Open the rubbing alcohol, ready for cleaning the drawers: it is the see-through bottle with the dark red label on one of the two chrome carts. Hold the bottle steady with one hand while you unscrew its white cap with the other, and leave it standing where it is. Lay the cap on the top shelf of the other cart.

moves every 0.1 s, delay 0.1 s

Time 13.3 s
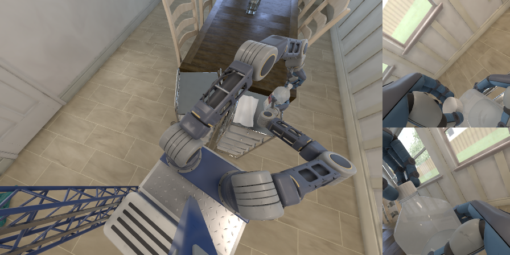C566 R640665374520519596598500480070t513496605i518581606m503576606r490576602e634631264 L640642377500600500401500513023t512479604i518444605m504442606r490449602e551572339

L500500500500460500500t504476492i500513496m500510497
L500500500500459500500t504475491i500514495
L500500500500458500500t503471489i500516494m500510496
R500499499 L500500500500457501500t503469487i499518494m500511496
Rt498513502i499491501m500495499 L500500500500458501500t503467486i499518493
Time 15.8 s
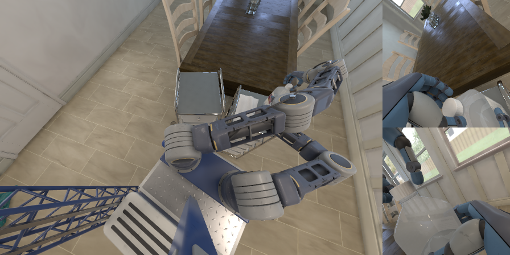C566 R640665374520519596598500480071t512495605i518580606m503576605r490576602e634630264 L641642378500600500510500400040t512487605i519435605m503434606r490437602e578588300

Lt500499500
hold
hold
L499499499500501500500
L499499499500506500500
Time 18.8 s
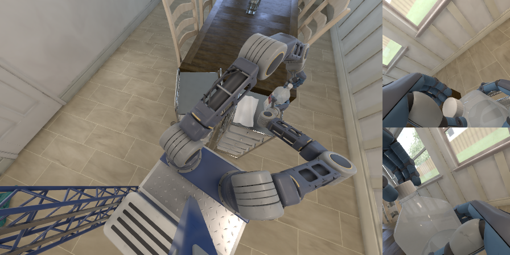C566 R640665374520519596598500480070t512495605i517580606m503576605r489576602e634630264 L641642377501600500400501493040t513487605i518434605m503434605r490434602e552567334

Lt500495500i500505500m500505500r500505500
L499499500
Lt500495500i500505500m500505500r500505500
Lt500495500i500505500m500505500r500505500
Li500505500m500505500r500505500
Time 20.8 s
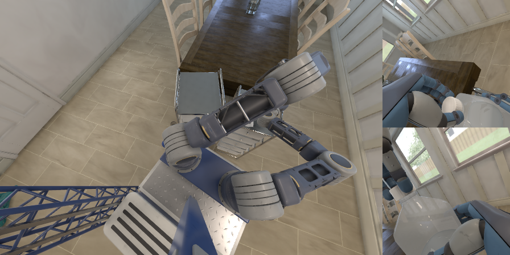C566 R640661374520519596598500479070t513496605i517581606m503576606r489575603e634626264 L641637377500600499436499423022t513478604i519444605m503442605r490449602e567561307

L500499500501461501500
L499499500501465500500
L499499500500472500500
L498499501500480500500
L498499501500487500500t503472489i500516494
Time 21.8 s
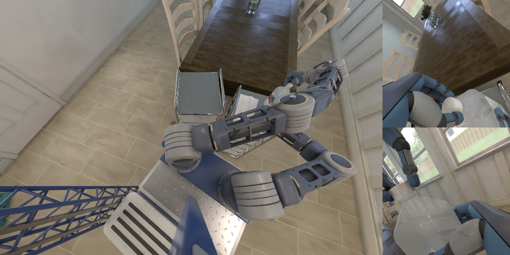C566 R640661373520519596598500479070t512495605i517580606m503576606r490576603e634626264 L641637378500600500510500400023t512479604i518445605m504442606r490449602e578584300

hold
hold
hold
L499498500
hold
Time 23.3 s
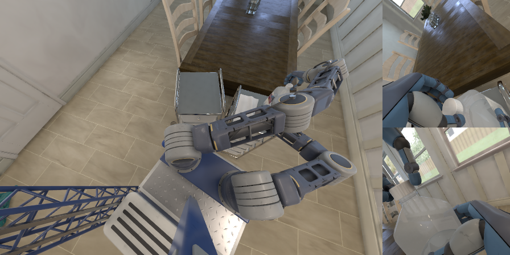C566 R640665374520519596598500480070t512496605i518581606m503576606r489576603e634630264 L641641378500600500510500401032t512484605i518440605m503437606r490443602e578588300

Li499498500
Lt500499500
hold
hold
hold
L498499499500503500500
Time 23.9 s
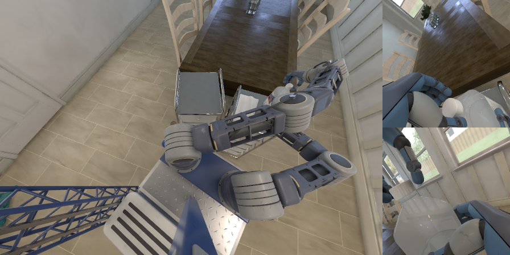C566 R640665374520519596598500480070t512496605i517581606m503576606r489576603e634630264 L641641378500600500510500401040t512487605i517435605m503434606r490435602e578588300

L498499499500509500500
Ri499493501r501496500 L499499499500516499500
L499498499500523499500e496479491
L499498499500530500500
L499499499500536500500
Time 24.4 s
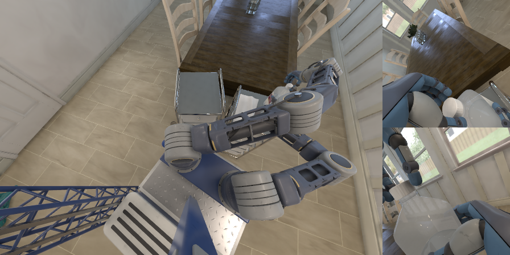C566 R640665374520519596598500480070t512496605i517580606m503576606r490576603e634630264 L641641378500600500481500402040t512487605i517435605m503434606r490435602e577581296

L498500499500540500500
L498499498500541500500
L498498498500541500500
L499498499500541500500
L499498499500539499500
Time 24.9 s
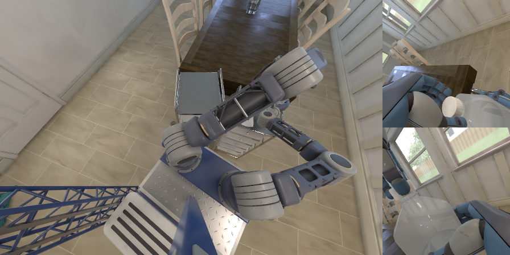C566 R640665374520519596598500480070t512496605i517580606m503576606r490576603e634630264 L641642377499600500419499442040t512487605i517435605m503434606r490435602e564563312

L498497499500535499500
L498497500500528499500
L498499500499520500500
L498500500499512500500
L499500500500505500500
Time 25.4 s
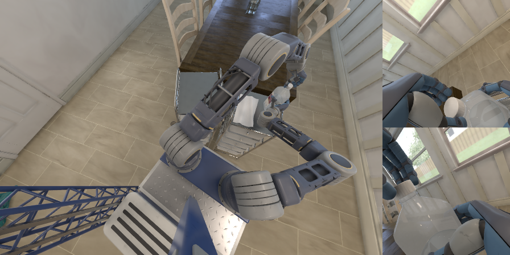C566 R640665374520519596598500480070t512496605i517580606m503576606r490576603e634630264 L640641377500600500400500491040t512487605i517435605m503434606r490435602e552566333

hold
hold
L499499499
Lt500494500i500505500m500506500r500505500
hold
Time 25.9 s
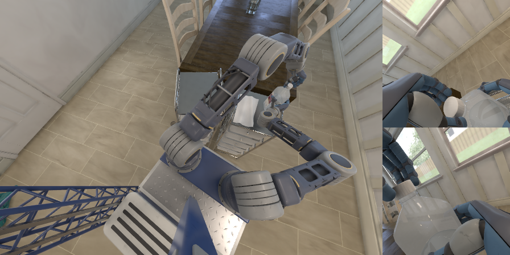C566 R640665374520519596598500480070t512496605i517580606m503576606r490576603e634630264 L640641377500600500400500493040t512487605i517435605m503435606r490435602e552567334

L499499498i500505500m500506500r500505500
Lt500495500i500505500m500506500r500506500
Lt500495500i500505500m500506500r500505500
Lt501500500i500505500m500501499r500506500
Lt500498500i500501500m500502499r500506500
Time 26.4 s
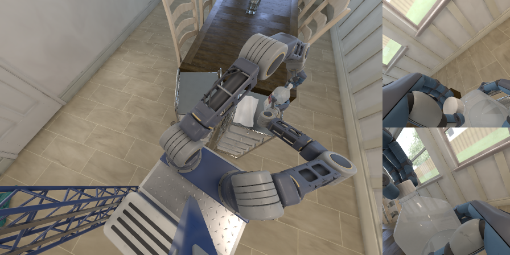C566 R640665374520519596598500480070t512496605i517580606m503576606r490576603e634630264 L640641377500600500400500493026t512481605i517442606m503442606r490444602e552567334

Lt501485496i500506498m500505498
Lt503472491i500513496m500509497
Lt504465485i500518493m500512495
Lt504467486
Li499519493m501513495r500501500
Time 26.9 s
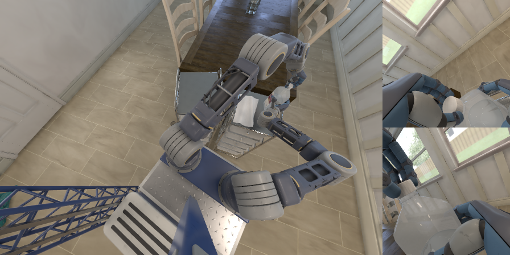C566 R640665374520519596598500480070t513496605i517580606m503576606r490576603e634630264 L640641377500600500400500493022t513478604i519443605m502443605r490449602e552567334

Li498519493
hold
hold
hold
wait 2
L499499500500497500500
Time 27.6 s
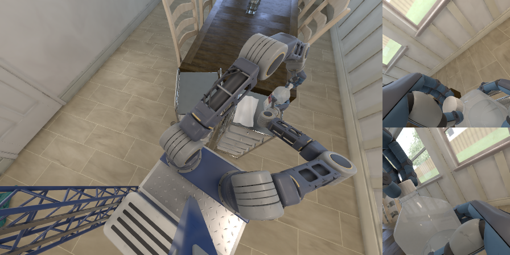C566 R640665374520519596598500480070t513496605i517580606m503576606r490576603e634630264 L640641377500600500400500493022t513478604i518443605m503443605r490450602e552567334

L499499500500491500500
Rt499513502i501494501r499497500 L500499499500484500500
L500499499500477500500
L500499499500470500500
L500500500500464500500
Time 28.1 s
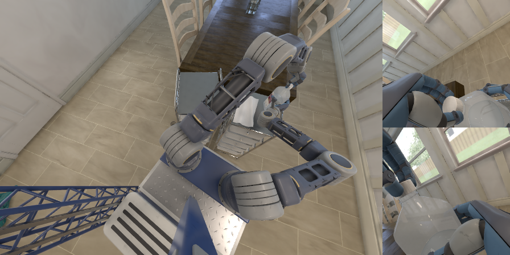C566 R640665374520519596598500480070t513496605i517580606m503576606r489576603e634630264 L640641377500600500405500470022t513478604i518443605m503443605r490450602e554563327

L500500500500461501500
L500500501500459501500
L500500501501459500500
L500499500501459500500
L500499500501461501500
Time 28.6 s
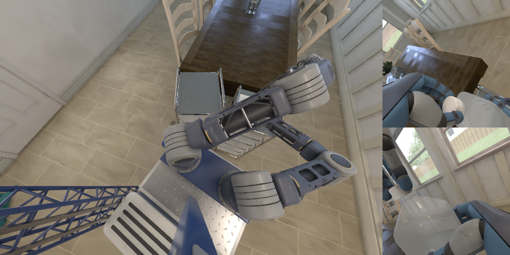C566 R640661374520519596598500479070t513496605i518580606m503576606r489576603e634626264 L641637378500600499449500414022t513478604i518443605m503443605r490450602e571564302

L500498500501465501500
L499497500501472500500
L498497500500480500500
L498497500500488500500
L498498500500495501500t502468486m501513496
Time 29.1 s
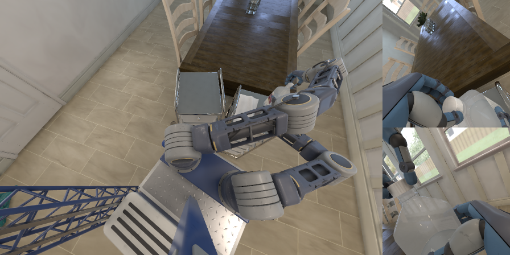C566 R640665374520519596598500480070t513496605i518580606m503576606r489576603e634630264 L641640378501600500505500400022t513478604i518443605m503443605r490450602e578586299

hold
L499499500500500500500
hold
L499497500
L499494500
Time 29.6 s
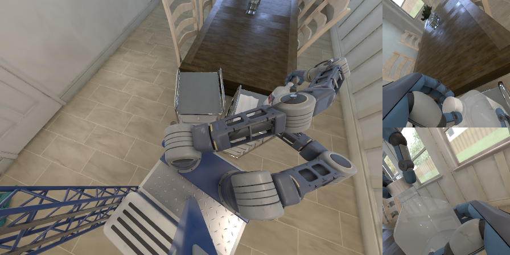C566 R640661374520519596598500479070t512496605i518580606m503576606r489576603e634626264 L641635378500600500510500400022t511478604i518443605m503442606r490450602e578583300

L499489499
L499484499t506469487m502515494
L493481501
L482481503e497483489
L470485504e496476480
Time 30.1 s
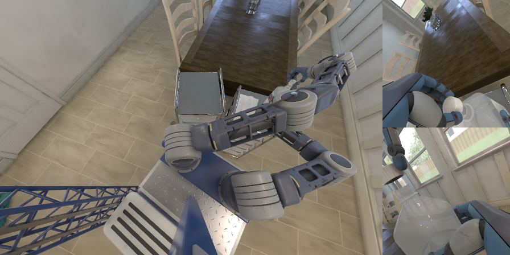C566 R640665374520519596598500480070t512496605i518580606m503576606r489576603e634630264 L640634378500600500510500400022t511478604i518443605m504442606r490450602e577584300

L458493506
L449499508
L447503509
L447504509
L447504508
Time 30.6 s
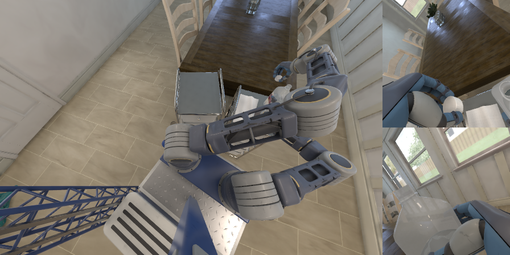C566 R640661373520519596598500479070t512496605i518580606m503576606r489576603e634626264 L618626382500600500509500400022t512478604i518443605m504442606r490450602e573564290

L447504508
L448504509
Ri499494501m501495500r501496500 L448504509
L448504509
L448504509
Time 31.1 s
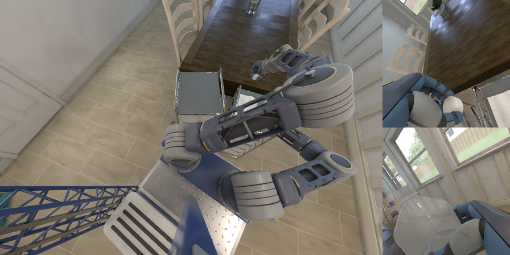C566 R640661373520519596598500479070t512496605i518580606m503576606r489576603e634626264 L589629387500600500509500400022t512478604i518443605m504442606r490450602e564550290

L447504509
L447504509
L448504509t506468486i498520493m500514494
L448504509
L448504508
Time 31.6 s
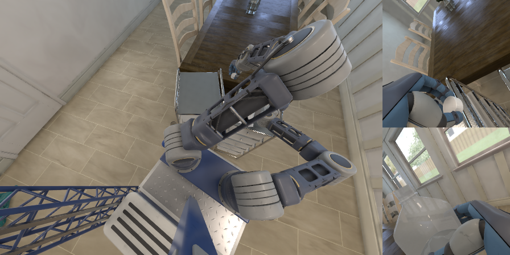C566 R640665374520519596598500480070t512496605i517580606m504576606r490576603e634630264 L560637392500600500510500400023t512478604i518443605m504442606r490450602e551543300

L448504508
L448505509t500475491i501516495m500511496
L449508509t498478493i501515496m500510497
L451513508t498478492
L456522507i500515495
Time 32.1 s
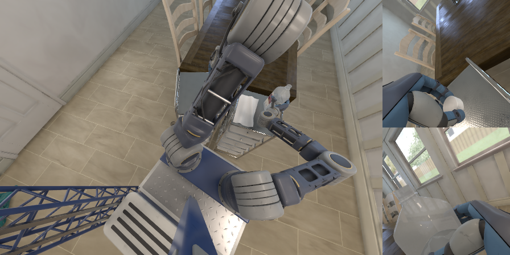C566 R640665374520519596598500480070t512496605i517580606m504576606r490576603e634630264 L531640397500600500510500400023t516478604i517443605m504443606r490450602e531535315

L463533506
L475542504
L487547501
L495545500t501476492
L498538500
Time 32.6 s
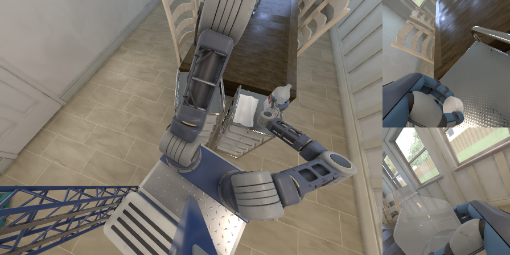C566 R640665374520519596598500480070t512496605i517580606m504576606r490576603e635630264 L515660400500600500510500400023t513479604i518444605m503443606r490450602e519542335

L499529499t502475491i499515495m501511496
L499521499t502474491
Rt501513502m499495500 L500514499
L500510499t503473490i499516494
L499505500t503472490
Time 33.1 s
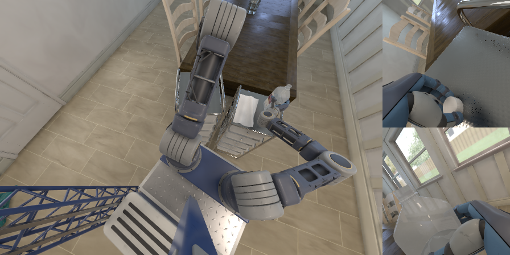C566 R640665374520519596598500480070t512496605i517580606m504576606r490576603e634630264 L515675400500600500510500400023t512479604i518444605m504443606r490450602e521553345

L499504499t503469488i499517494m500512496
Lt504467486i499518493m500513495
hold
hold
R499499499t500506502i500497501m500498500r500498500 L499503498t502483495i499509497m501506498
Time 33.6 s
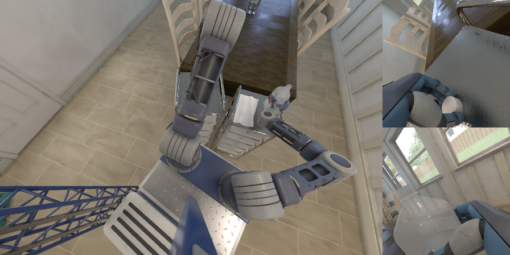C566 R640661374520519596598500479070t513496605i517580606m503576606r490576603e634626264 L515671401500600501509501400022t512479604i518444605m503443605r490450602e522549346

Rt499500500i500499500m500500501r500501500 Lt499500500i500500501m500500501
R500499498t500499500i500502500m500502500r500502500 L499502498t500502500i500498500m500498500r500498500
R500499498t500499500i500503500m500504500r500504500 Lt500504500i500496500m500496500r500495500
R499498498t501495498i500509496m500517497r500515498 L499500498t501510500i500490500m500490500r500484500
R499498498t501485492i500523486m500523492r500527490 Lt501523499i500476500m500478499r500477500
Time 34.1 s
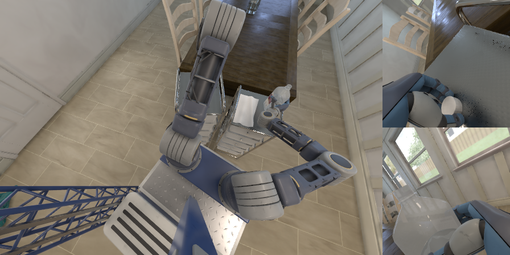C566 R640665373520519596598500480079t512491604i517585605m503578606r490578603e635630264 L515676400500600501510501400028t512482604i518442605m503441605r490448602e521554346

R499499498t501475482i500528479m500527486r500526487 L499498499t501527498i500478500m500475499r500473500
R499499498t499482486i500519485 Lt500515500i499486500m501476498r500482499
R499498498t499492492i501507494m500510492r500508494 L500497500t500504500i499495500m500489499r500490499
R499498498r500505496 L500496499m500500501
Ri500499501 L499490499m500505501
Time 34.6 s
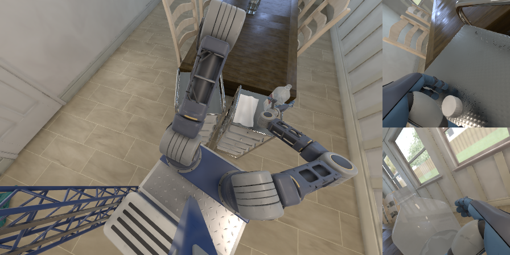C566 R640665372520519596598500480081t513469589i517611588m503609593r490608590e635630263 L515676400500600500510500400079t513507604i518417606m504412604r489418602e521553346

R498499497i500499501 L499484499
R497498491 L500477500
R496496484 L500472499
R496494476 L499464499
R494493470 L499458499
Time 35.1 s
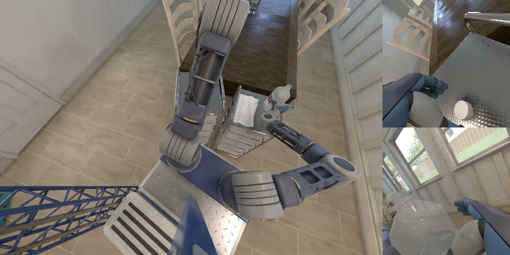C566 R639665368520519596598500480081t512468589i518610590m503610591r489611588e636629260 L515666400500600500510500400075t513505604i517417606m504416605r489416602e520546339

R491492461e505495468 L500462499
R490490456e504495462 L499472500
R492491462 L499484500
R494494472
R496497485
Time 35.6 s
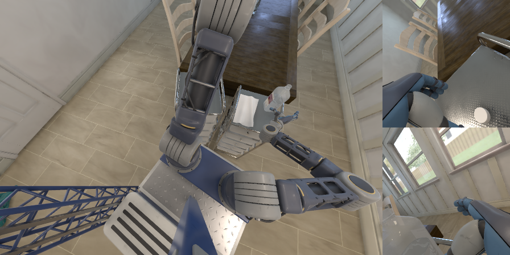C566 R635656349520519596598500479081t512468589i518610590m503610591r489611588e638622243 L515645401500600500510500400075t513505604i517417606m504416605r489416602e518532328

R498498495
hold
hold
hold
hold
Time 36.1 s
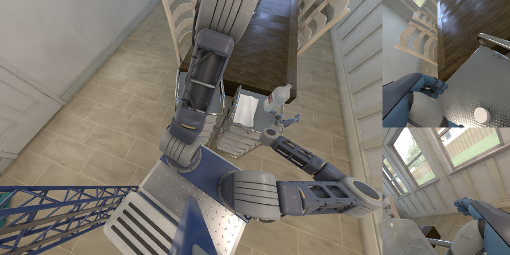C566 R634655345520519596598500479081t512468589i518610590m503610591r489611588e638621240 L515645401500600500509500400075t513505604i517417606m504416605r489416602e518532328

hold
hold
hold
hold
hold
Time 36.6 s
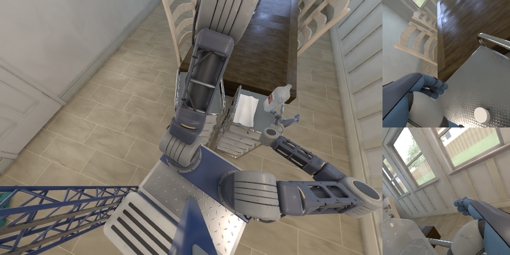C566 R634655345520519596598500479081t512468589i518610590m503610591r489611588e638621240 L515645401500600500509500400075t513505604i517417606m504416605r489416602e518532328

done
